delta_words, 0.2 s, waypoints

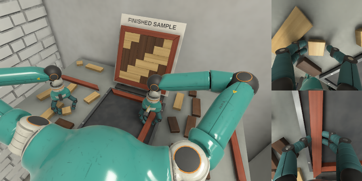R 87 645 495, -3 100 -6, -92 -1 39, 24, tips 0 -21 145, 12 21 146, -12 20 146. L -355 661 579, 1 100 -1, 92 0 38, 54, tips 0 36 145, 12 -35 146, -12 -35 146. Base. Camera 680, 2 66 75, 100 -3 0

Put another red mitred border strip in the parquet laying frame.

R right 1 down 6 away 1 tipaway 1 ccw 1 tipright 1 close 14t500517494i500486495m500487496 L up 1 tipaway 0t500500500i500500500m500500500 B500500500
